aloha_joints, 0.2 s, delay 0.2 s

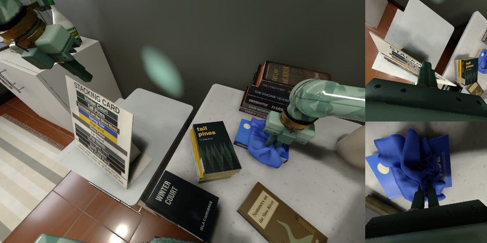R joints 108 51 -110 111 111 -88 103, 489 -243 800, 1 -1 -100, -29 -96 1, 9. L joints 110 73 -74 118 131 -106 78, 491 310 1004, 29 -20 -93, -6 -98 19, 0. Torso joints 209. Base. Head 9 52. Camera 199 11 1235, 61 9 -78, 15 -99 0
[1.917, 1.278, -1.294, 2.066, 2.284, -1.846, 1.369, 0.00, 1.886, 0.889, -1.913, 1.939, 1.944, -1.533, 1.798, 0.08, 0.209, 0.000, 0.000, 0.000, 0.150, 0.900]

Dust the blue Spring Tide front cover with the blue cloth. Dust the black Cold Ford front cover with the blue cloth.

[1.918, 1.276, -1.295, 2.065, 2.285, -1.847, 1.371, 0.00, 1.860, 0.620, -1.879, 1.755, 1.992, -1.525, 1.872, 0.04, 0.209, 0.000, 0.000, 0.000, 0.149, 0.900]
